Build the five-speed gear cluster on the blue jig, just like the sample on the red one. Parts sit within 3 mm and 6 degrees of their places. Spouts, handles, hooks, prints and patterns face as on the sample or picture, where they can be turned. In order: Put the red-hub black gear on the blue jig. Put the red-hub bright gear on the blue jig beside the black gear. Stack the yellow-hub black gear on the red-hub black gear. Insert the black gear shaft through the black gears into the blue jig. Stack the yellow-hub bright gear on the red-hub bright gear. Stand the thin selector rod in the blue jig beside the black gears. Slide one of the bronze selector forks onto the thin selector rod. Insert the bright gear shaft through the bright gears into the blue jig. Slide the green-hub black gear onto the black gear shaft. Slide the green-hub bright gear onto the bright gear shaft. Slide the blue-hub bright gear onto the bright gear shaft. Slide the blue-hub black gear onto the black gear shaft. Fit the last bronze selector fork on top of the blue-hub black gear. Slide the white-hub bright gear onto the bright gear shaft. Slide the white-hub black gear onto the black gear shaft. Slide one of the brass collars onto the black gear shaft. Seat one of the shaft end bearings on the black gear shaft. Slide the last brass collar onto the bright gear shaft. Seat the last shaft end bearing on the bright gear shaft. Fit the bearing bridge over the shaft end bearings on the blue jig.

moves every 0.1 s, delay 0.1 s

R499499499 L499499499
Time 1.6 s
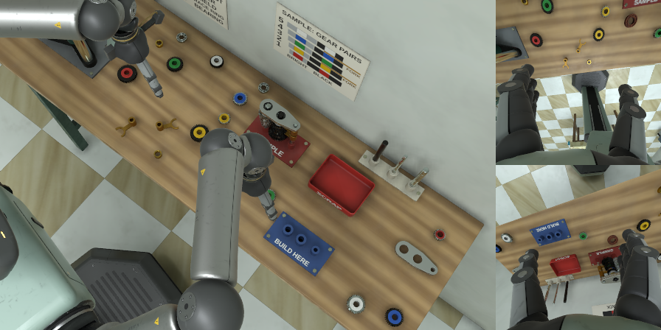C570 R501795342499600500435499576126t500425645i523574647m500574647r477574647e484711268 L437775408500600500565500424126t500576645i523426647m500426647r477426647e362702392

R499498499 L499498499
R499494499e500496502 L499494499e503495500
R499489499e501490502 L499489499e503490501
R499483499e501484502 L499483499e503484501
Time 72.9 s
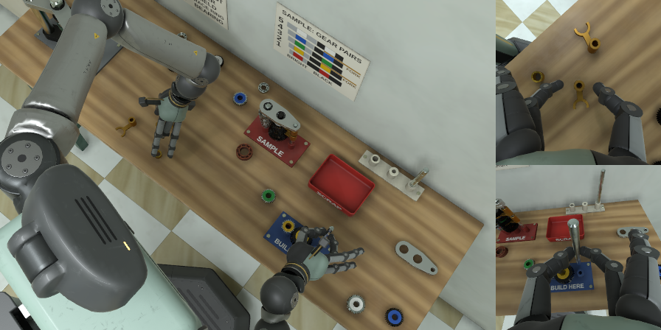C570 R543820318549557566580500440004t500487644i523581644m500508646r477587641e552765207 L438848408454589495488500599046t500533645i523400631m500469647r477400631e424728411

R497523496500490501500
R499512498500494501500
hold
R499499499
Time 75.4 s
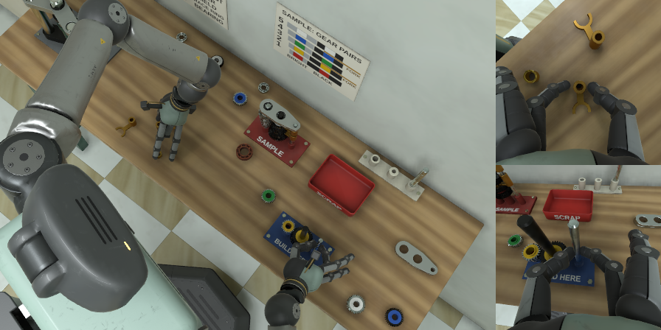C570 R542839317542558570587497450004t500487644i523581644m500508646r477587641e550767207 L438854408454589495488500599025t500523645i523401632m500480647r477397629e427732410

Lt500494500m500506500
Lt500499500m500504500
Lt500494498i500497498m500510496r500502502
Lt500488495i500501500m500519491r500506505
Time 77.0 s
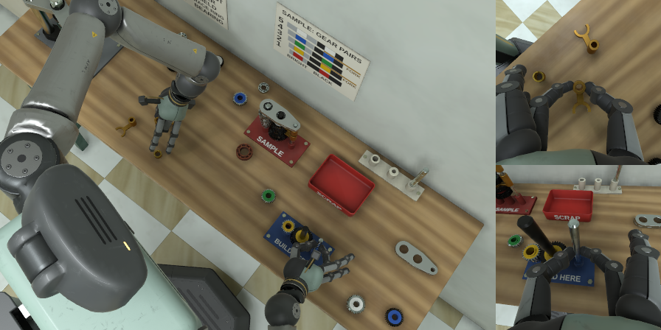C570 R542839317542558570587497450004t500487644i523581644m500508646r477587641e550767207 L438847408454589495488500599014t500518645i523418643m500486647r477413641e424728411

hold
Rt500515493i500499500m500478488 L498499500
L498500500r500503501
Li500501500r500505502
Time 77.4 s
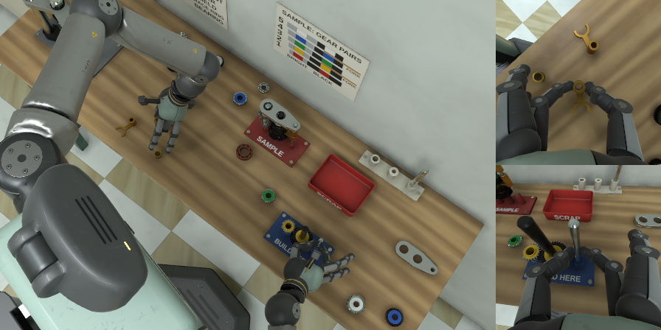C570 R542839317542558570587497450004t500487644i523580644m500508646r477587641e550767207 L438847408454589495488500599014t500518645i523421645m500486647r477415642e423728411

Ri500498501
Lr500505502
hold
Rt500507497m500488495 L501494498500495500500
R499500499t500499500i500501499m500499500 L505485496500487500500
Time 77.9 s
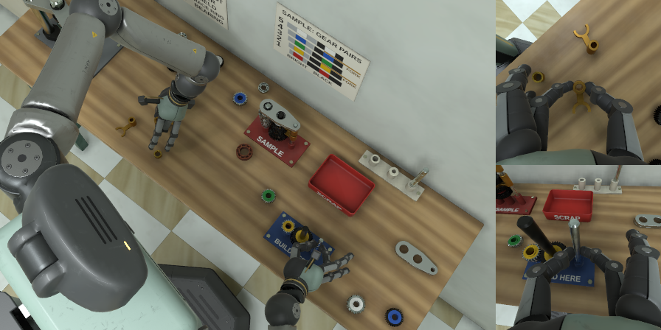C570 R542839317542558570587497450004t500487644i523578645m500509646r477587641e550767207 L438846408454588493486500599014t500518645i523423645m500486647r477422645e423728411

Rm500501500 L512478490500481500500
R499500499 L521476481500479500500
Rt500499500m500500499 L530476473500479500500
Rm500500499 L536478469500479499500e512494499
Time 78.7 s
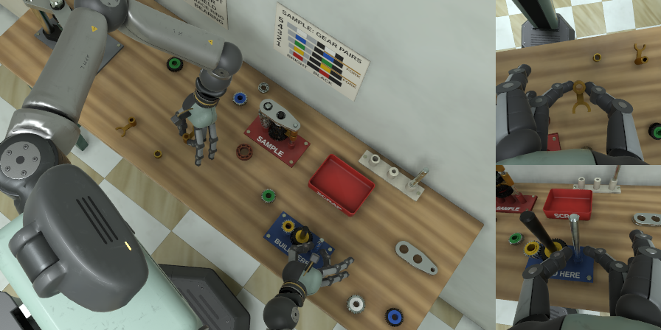C570 R541838314542558570587497450021t500479645i523585641m500518647r477591639e550766206 L462830388466589470434500575014t500518645i523422645m500486647r477422645e427722411

R516490486503500499500t500490500i500510493m500509500r500509493 L538487466500479499500
R534492494503500499500t500494500i500508494r500506495 L538487466500479499500
R549493500503500499500t500498500i500507495m500503500r500504496 L538487467500479500500
R554495503503500499500e511475495 L539487467500478500500e512504496
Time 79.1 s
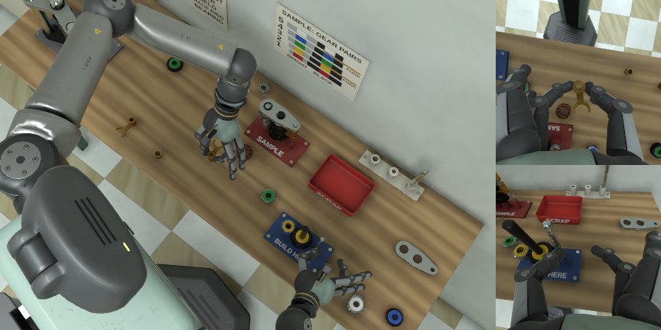C570 R551834310543555572587497450042t500469645i523599632m500528647r477601631e551759199 L479825373477589461414500551014t500518645i523422645m500486647r477422645e431724410

R553498505502500499500r500502498e510481501 L538487467500479499500e511503496
R552498508502500499500r500504496e508487504 L538486466500479499500
R547498515502500499500i500501499r500504496e508495510 L537487466500479500500
R542497524502500499500e509501519 L537487467500479499500
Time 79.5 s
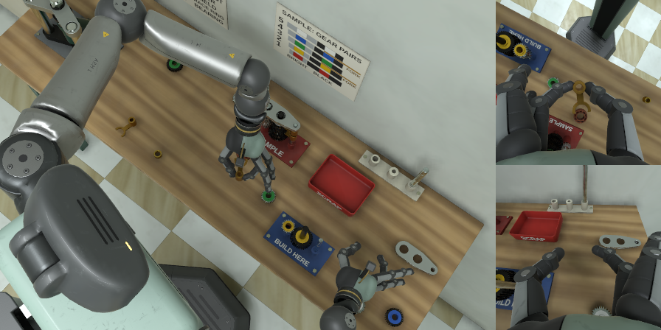C570 R575833313544552574587498450043t500469645i523601630m500529647r477600632e555751198 L497819359490589456402500522014t500518645i523422645m500486647r477422645e436726408

R538497534503500499500r500504496e510506527 L537487467500479499500
R531498541r500504496e509510534 L537486468500479500500e517512491
R526499545502500499500e507513538 L537487466500479500500
R523499547503500499500e503518539 L537487466500478499500
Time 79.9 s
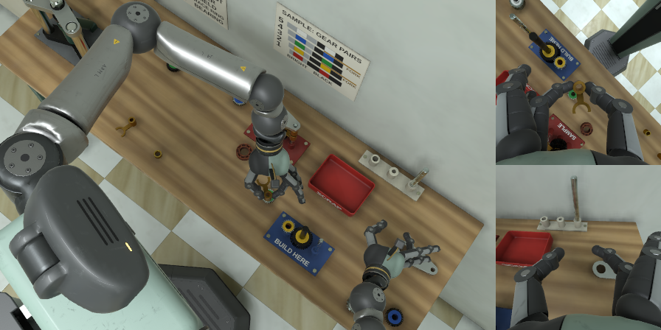C570 R591833329544548576587499450043t500469645i523601630m500529647r477600632e559753209 L514814344504589455400500490014t500518645i523422645m500486647r477422645e443730405

R522501545503500499500i500502498e497524537 L537488466500479499500
R521502542502500499500e491529534 L538488465500479500500
R519503533502500499500e488527529 L536492467501479500500
R514505524502500499500e488523524 L535497468501478499500
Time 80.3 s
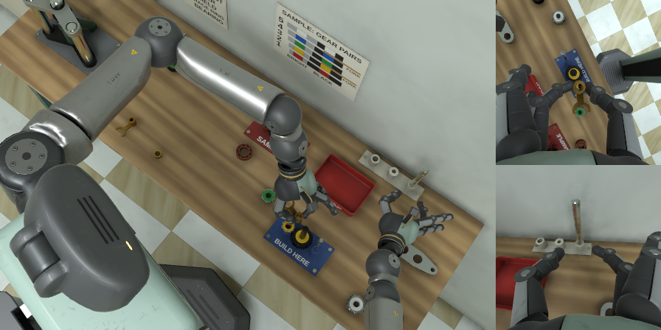C570 R601834348544545578587500451043t500469645i523601631m500529647r477600632e558762224 L531809330518589459408500460014t500518645i523422645m500486647r477422645e454733398

R508503513502501499500e492515517 L528503474500479499500
R502501505 L517508483500479500500
R499499501500500499500 L507508492500483500500e504518491
L500504497
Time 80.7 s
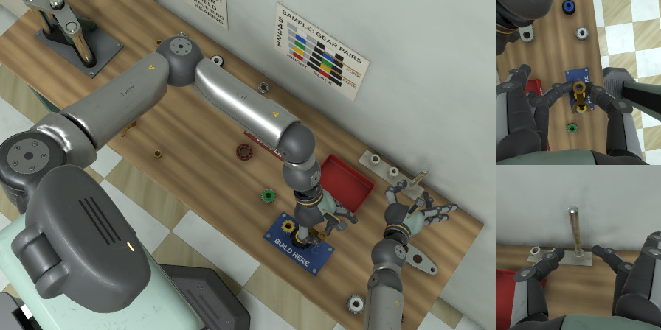C570 R605836353545543579587501450043t500469645i523601631m500529647r477600632e555769230 L543811320529590467425500434014t500518645i523422645m500486647r477422645e464737390

L498501500500498499500
L499499501
hold
hold
hold
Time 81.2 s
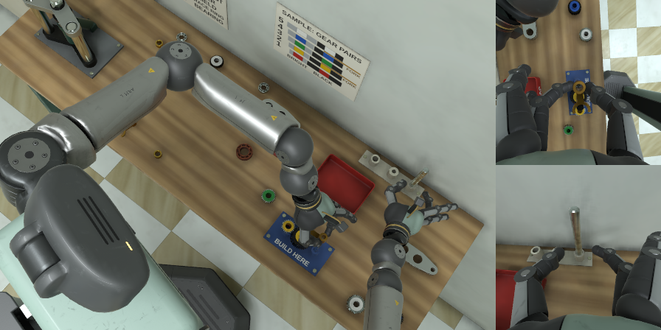C570 R604835353545542579587500450043t500469645i523601631m500529647r477600632e555769231 L543812320531589468428500431014t500518645i523422645m500486647r477422645e463740389

L498499501
hold
hold
hold
L498502500500502500500
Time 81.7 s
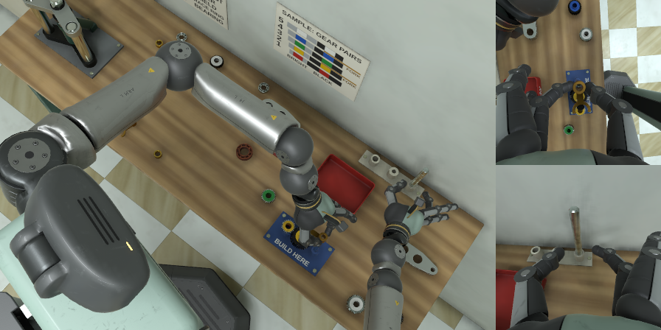C570 R604835353545542579587500450043t500469645i523601631m500529647r477600632e555769231 L543812320531589468428500431014t500518645i523422645m500486647r477422645e463740390

L498506500500503500500
L498508500
L498508500
L499506500
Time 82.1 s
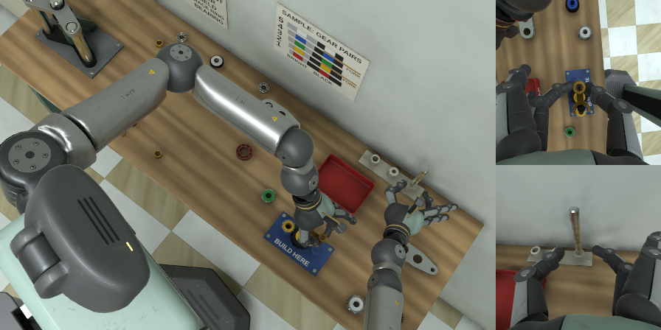C570 R604835353545542579587500450043t500469645i523601631m500529647r477600632e555769231 L543815320530589467426500433014t500518645i523422645m500486647r477422645e463742389

L499503500
hold
hold
hold
R503503507t500503500i500502498m500496500r500503497e496507512 L498505500
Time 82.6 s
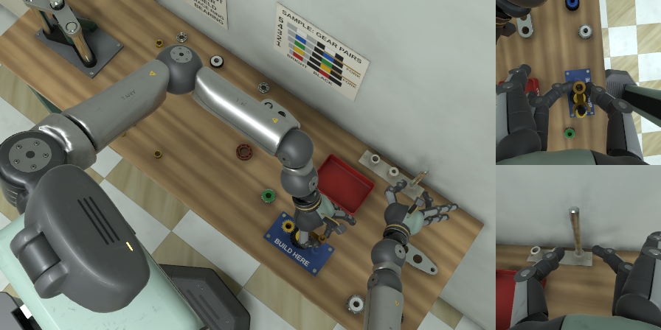C570 R604835353545542579587500450043t500469645i523601631m500529647r477600632e555769231 L543817320530589467426500433014t500518645i523422645m500486647r477422645e463743389

R507507515t500504500m500495500e492513521 L498512500
R507508517t500504500m500495500 L498518500
R507506515t500504500i500502498m500495500 L499522500
R505503511t500504500m500495500 L499524500
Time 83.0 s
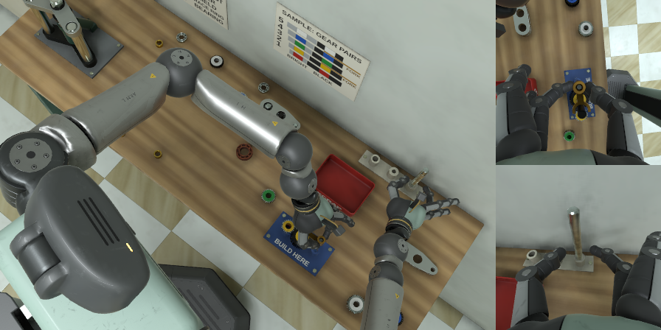C570 R607838358545542579587500451036t500472645i523601631m500525647r477599632e553772236 L543822320530589467426500433014t500518645i523422645m500486647r477422645e463745388

R503502507t500504500m500495500 L498525500
Rt500504500m500495500 L498521499e499509496
Rt500504500m500495500 L498517499e500506496
Rt500504500m500495500 L498512500
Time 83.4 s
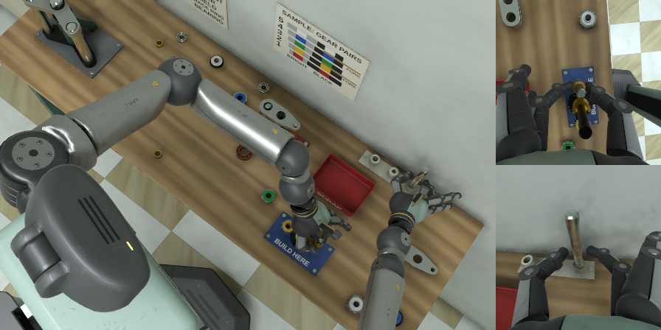C570 R609840361545542579587500450026t500476645i523600632m500520647r477599632e552773241 L543832320530589467426500433014t500518645i523422645m500486647r477422645e462751386

Rt500504500m500495500 L499508501
Rt500504500m500495500
Rt500504500m500495500 L498500500
Rt500504500m500495500
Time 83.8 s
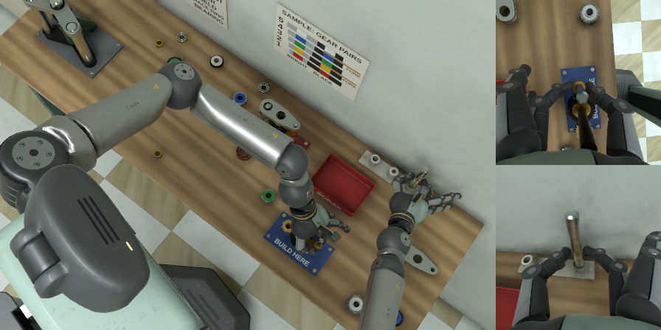C570 R609840361545542579587500450016t500480645i523600632m500514647r477599632e552773241 L543836320530589467426500433014t500518645i523422645m500486647r477422645e462753385

Rt500504501m500495500
Rt500502500m500495498
Rt500507497i500500499m500486493r500501499
Rt500513494i500497503m500478488r500498502
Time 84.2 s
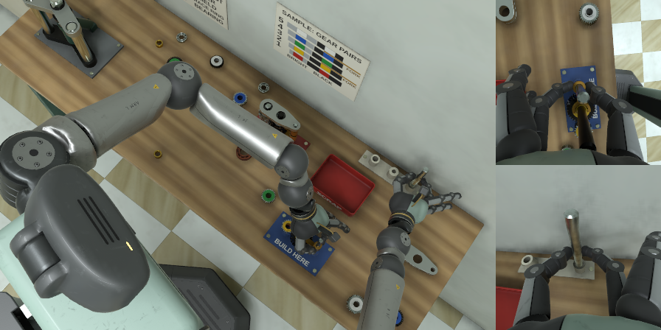C570 R609840361545542579587500450012t500482645i523600632m500512648r477599632e552773241 L543836320530589467426500433014t500518645i523422645m500486647r477422645e462753385

R499498500t500515493i500494505m500477488r500495504
R499493500t500516493i500494504r500494504
R498486500i500494504r500494504
R499478500i500495503r500494504
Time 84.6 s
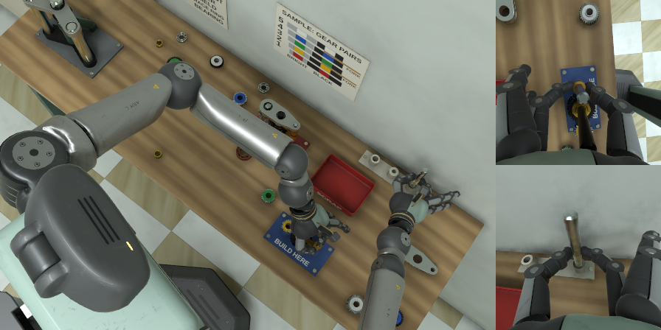C570 R609839361545543579587500450009t500483644i523594636m500510646r477594637e552773241 L543836320530589467426500433014t500518645i523422645m500486647r477422645e462753385

R498474500i500493504r500493504e502498493
R498476500
R498481500i500493504r500495503
R500488500i500494503r500495503 Lt500483492m500523489
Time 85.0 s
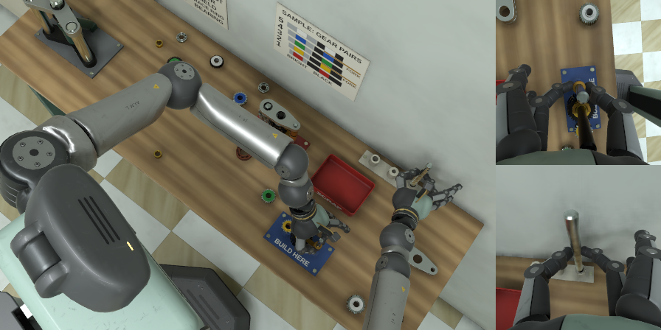C570 R609830361545543578587500450009t500483644i523586641m500510646r477585642e554771236 L543836320530589467426500433014t500518645i523422645m500486647r477422645e462753385

hold
Ri500496502
Ri500496502
hold
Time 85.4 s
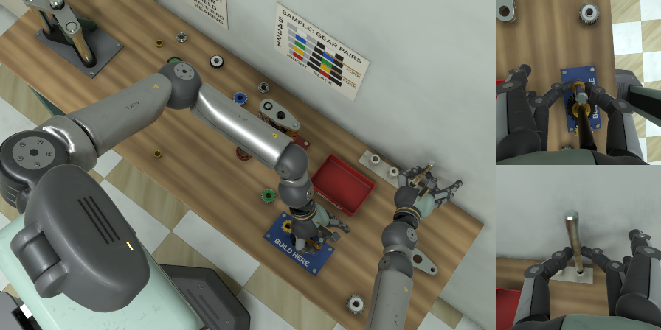C570 R609828361545543578587500450009t500483644i523581644m500510646r477581644e554770236 L543836320530589467426500433013t500517644i523422645m500486647r477422645e462753385

hold
hold
R497498501
hold
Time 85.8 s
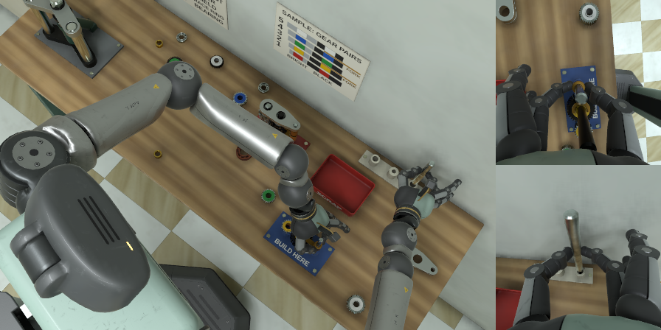C570 R609828361545543579587500450009t500483644i523578645m500510646r477581644e554770236 L543836320530589467426500433013t500517644i523422645m500486647r477422645e462753385

hold
hold
L499500500t500492497m500513495
Lt500499500m500501500
Lt500501500m500499500
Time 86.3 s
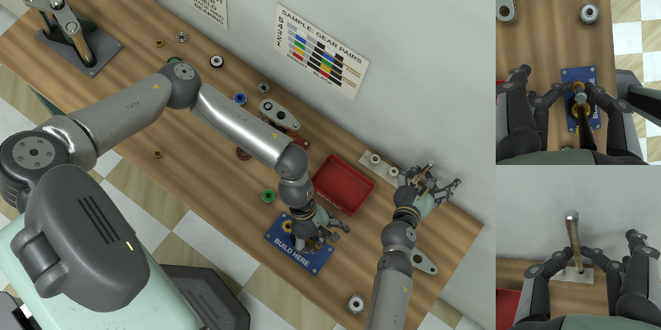C570 R609828362545543579587500450009t500483644i523578645m500510646r477581644e554770236 L543837320530589467426500432014t500517644i523422645m500485647r477422645e462753385

R498497500
R498496500500501500500 Lt500501499m500500499
R499495500 L498498500
R498495499 L498490500t500505500i500498499m500496500r500498499
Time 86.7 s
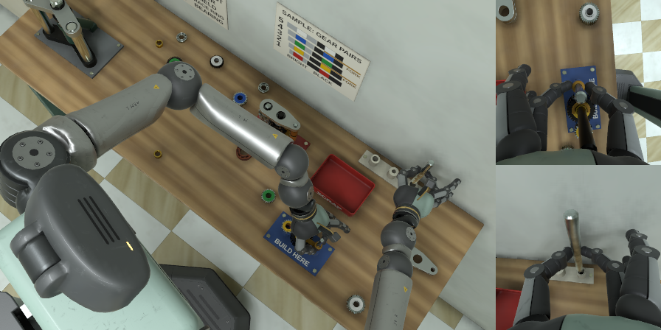C570 R609827362545543578586500450009t500483644i523578645m500510646r477581644e554770236 L543837320530589467426500433018t500519645i523422645m500483647r477422645e462753385

R498494500500501500500 L498480501t500510500i500488494m500490499r500488494
R497490500500503500500 L497469503500501500500t500513501i500483491m500488500r500486492
R495483499500504499500 L495461505501502501500t500513501i500486492m500488500r500483490e503477509
R489472497500505499500 L490455511502501502500t500512500i500487491m500489500r500486490e501471512
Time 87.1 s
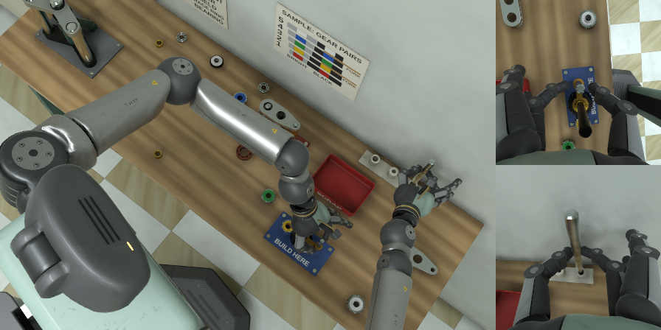C570 R609825362547543577585500448009t500483644i523578645m500510646r477581644e554770236 L543829321530589467426500433033t500526645i523412640m500476647r477413640e461749387

R482463494501506500500 L485454518502501502500t500512500i500491492m500489500r500490492e494472516
R470463490501506500500 L476464526502502502500t500510500i500493494m500490500r500494495e483477521
R460469487500506500500 L469475533502502502500t500506500i500497497e474483524
R454478486500506500500e497501487 L465488536502502502500i500496496e469490524
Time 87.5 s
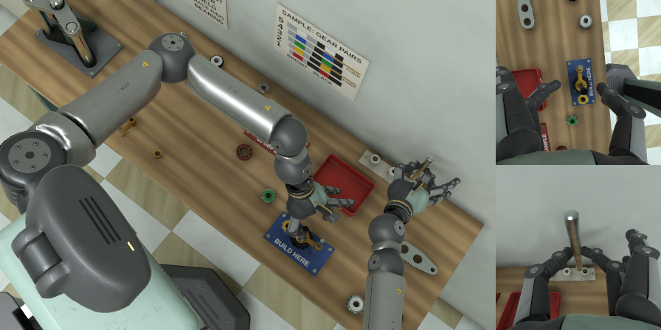C570 R602812359553542573581500441009t500483644i523578645m500510646r477581644e555768229 L537811328527591469424500435059t500540645i523401632m500463647r477399630e458738395

R451486485500506500500e495504491 L462498536502502502500t500501500e465494522
R449493483500506500500e493508495 L460506535502502502500e462498520
R449497483500506499500e493511503 L460510533502501502500e461500517
R452499484500506499500e493511511 L463511531502501502500e463500514
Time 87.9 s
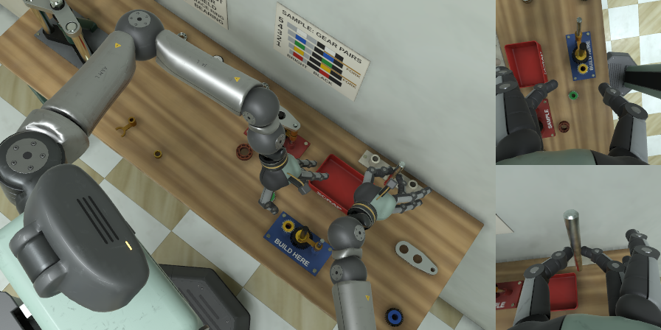C570 R579805351561543567574501433009t500483644i523578645m500510646r477581644e552771224 L519810346524593472423501437065t500542645i523401632m500460647r477397629e437735406

R455500486500506500500e491514519 L466509529501502502500
R456500486500506500500e481525525 L467509528501502502500
R456501486500505499500e466538528 L467510527502501502500
R458501487500505499500e450547523 L469509526502501501500
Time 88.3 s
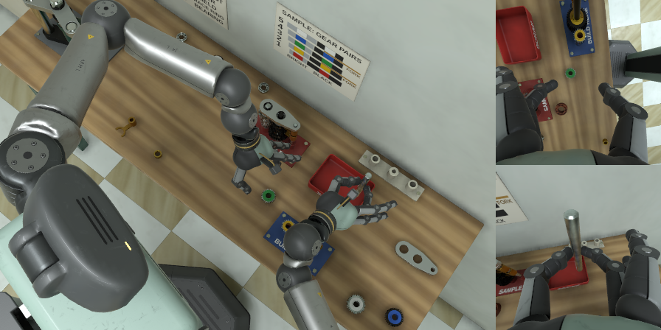C570 R562805345565543563569501428009t500483644i523578645m500510646r477581644e548777230 L506814357521594473421500438065t500542645i523401632m500460647r477397629e425734410

R461502487500505499500e429553511 L472508524502501501500
R466503487500506499500e418549501 L476507522502501501500
R469504486500506499500e418537497 L477507521502501502500
R465507485500506499500e418527495 L475508528502501502500
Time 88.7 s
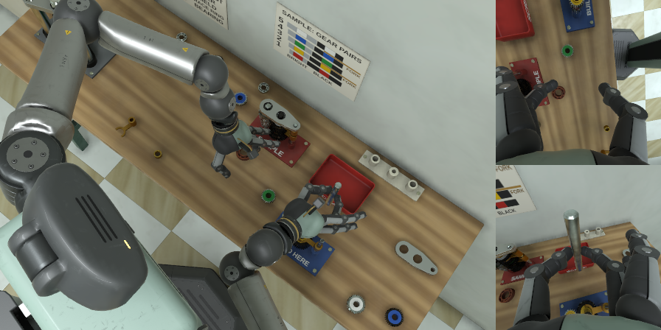C570 R546806340569543558564501424009t500483644i523578645m500510646r477581644e521797234 L494818368520595475420501439065t500542645i523401632m500460647r477397629e413734412

R459512484500506499500e419517493 L472510535502502501500
R460520485500507500500e426509490 L470511540502502501500
R467525488500507500500e440501490 L470511541502501502500
R480525493500507499500e456498494 L474512542502501502500
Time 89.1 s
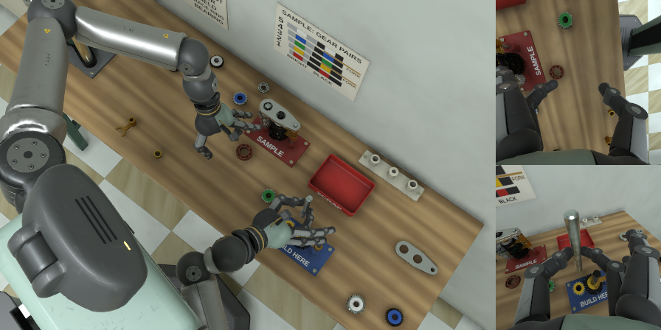C570 R529812333574544551557500418009t500483644i523578645m500510646r477581644e487805230 L482823383517596477419501441065t500542645i523401632m500460647r477397629e400732412

R492521496501506499500e467497500 L477512544503502502500
R498513498501504500500e482499502 L479511546503502502500
Re494500502 L481510545503501502500
L481511546503501502500
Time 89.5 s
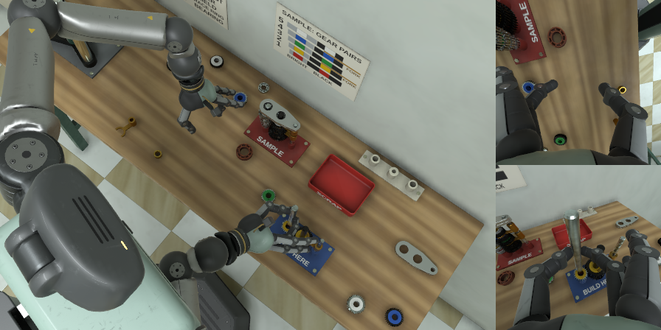C570 R524821332578543545550500413009t500483644i523578645m500510646r477581644e472804229 L470829406514597480418500443065t500542645i523401632m500460647r477397629e392731411

L481511546503502501500
L482511547503502501500
L483510546502501502500
L482511546503501502500
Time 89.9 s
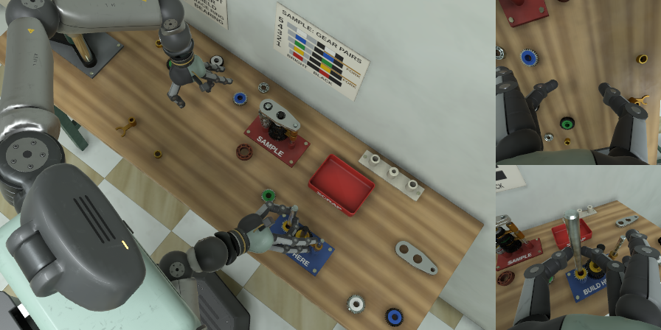C570 R524820332578543545550500413009t500483644i523578645m500510646r477581644e472804229 L462834427512598483416501445065t500542645i523401632m500460647r477397629e394732411

L481512545503502501500
L480513544503502501500e518503502
L479514542503501502500
L479517539503501502500
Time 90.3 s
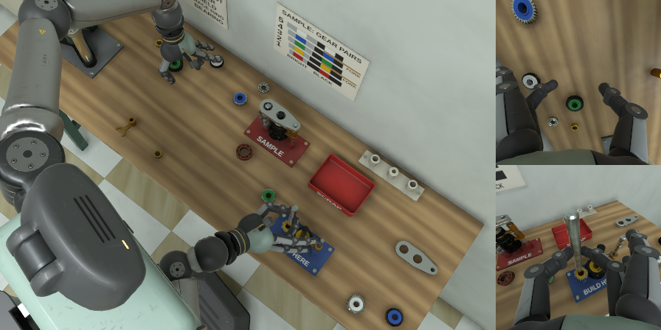C570 R524820332578543545550500413009t500483644i523578645m500510646r477581644e472804229 L455839444510598485415500447065t500542645i523401632m500460647r477397629e399733411

Rt500516493m500478490 L481519532503501501500
L486519522504501501500
L491516512504502502500
R500499498500500500500 L496509504
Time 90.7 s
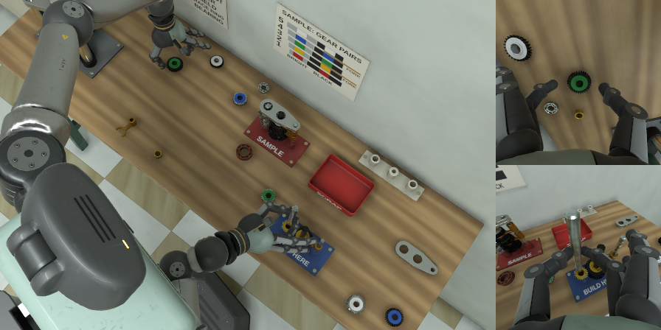C570 R524820332578543545550500413009t500484644i523578645m500510647r477581644e472804229 L446849460507599490414501449065t500542645i523401632m500460647r477397629e409739411

L499502500
hold
hold
hold
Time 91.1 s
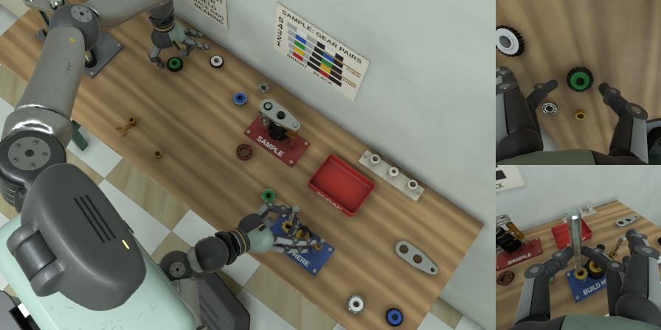C570 R524820332578543545550500413009t500484644i523578645m500510647r477581644e472804229 L446850460506599491413501450065t500542645i523401632m500460647r477397629e410740410

hold
L500498497
R501499498 L501498496
hold
R501499498
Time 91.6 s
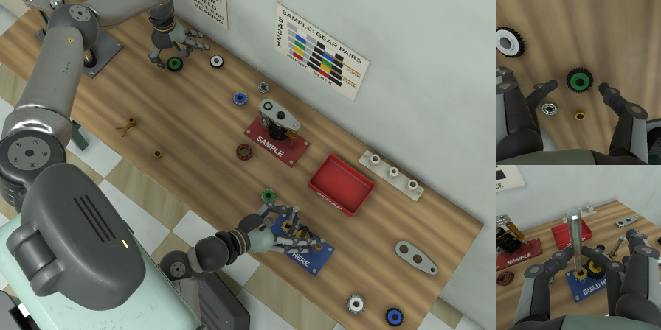C570 R524821332578543545550500413009t500484644i523578645m500510647r477581644e472804229 L446850460506599491413501450065t500542645i523401632m500460647r477397629e410740410

hold
hold
R497501497498500499500e494498501
R495503496497500498500e488497501
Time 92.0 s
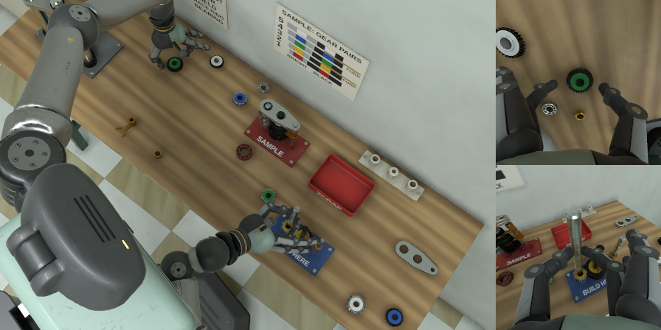C570 R524821332578543545550499413009t500484644i523578645m500510647r477581644e473804228 L446850460506599491414501450065t500542645i523401632m500460647r477397629e410740410

R495505497t500515494m500477488e488498500
R498507497e490499499
R500507498500500500500e492498499
R500507498e493498499
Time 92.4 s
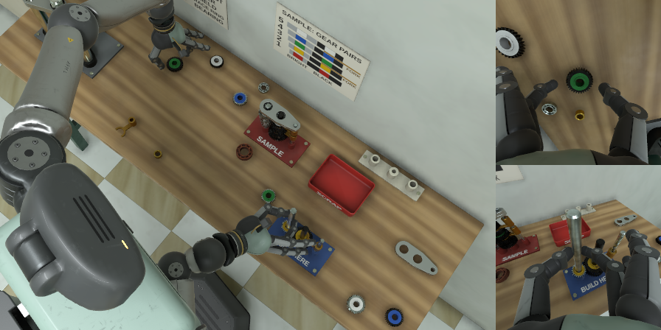C570 R523824331579543544550496413009t500484644i523578645m500510647r477581644e468803228 L446850460506599491413501450065t500542645i523401632m500460647r477397629e410740410

R500504499e495499500
hold
hold
hold
